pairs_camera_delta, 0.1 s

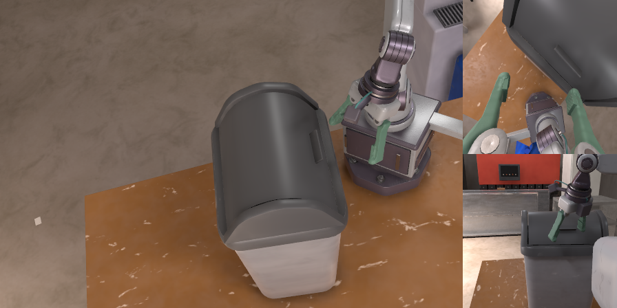R 242 -32 1065, -15 66 73, -56 -67 49, 100. Camera 1349, -18 -57 -80

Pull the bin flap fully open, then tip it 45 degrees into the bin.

position x=-22 y=-12 z=-7 rotation rx=-3.3 ry=-0.4 rz=+14.8
